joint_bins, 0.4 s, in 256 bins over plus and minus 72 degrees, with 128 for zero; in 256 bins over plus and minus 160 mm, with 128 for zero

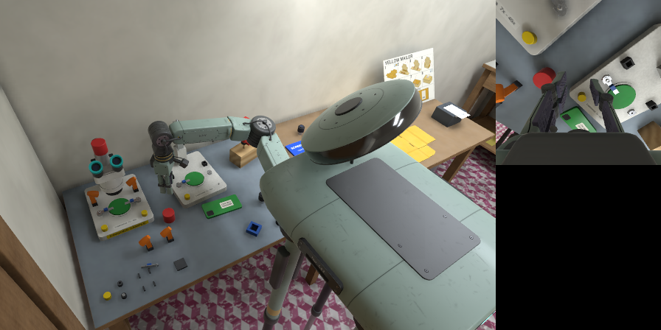R joints 19 97 -80 101 -82 99 -150, 654 262 101, 1 0 -100, 79 -61 1, 40. Torso joints 619. Base. Camera -194 498 1036, 59 -42 -69, -52 -85 6

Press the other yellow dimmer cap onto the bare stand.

111 131 128 129 132 127 147 85 128 128 128 128
